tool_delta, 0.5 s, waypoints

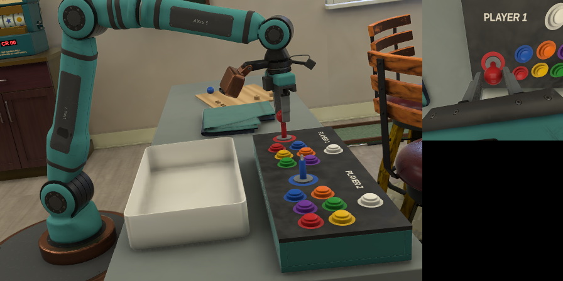R 154 358 1210, 0 100 0, 22 0 -98, 42. Base. Camera 1238, -4 32 95, 99 12 0

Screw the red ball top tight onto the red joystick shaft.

R501500500501500353500 B500500500
